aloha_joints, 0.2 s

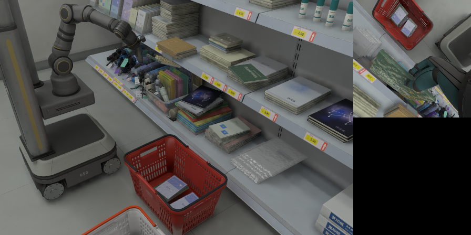R joints 2 18 -65 93 -131 -70 -77, 412 -335 740, 94 -1 -34, -34 1 -94, 5, tips 13 30 104, 19 47 105, 3 49 104. Torso joints 160. Base. Camera -343 -1595 1378, 48 68 -56, 81 -58 0
[0.037, 0.308, -1.132, 1.619, -2.290, -1.221, -1.343, 0.06, 0.013, 0.030, 0.104, 0.019, 0.047, 0.105, 0.003, 0.049, 0.104, 0.160, 0.000, 0.000, 0.000]

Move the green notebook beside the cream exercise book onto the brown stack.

[-0.141, 0.226, -1.162, 1.666, -2.398, -1.142, -1.204, 0.00, 0.016, 0.051, 0.095, 0.017, 0.034, 0.099, 0.004, 0.044, 0.102, 0.160, 0.000, 0.000, 0.000]
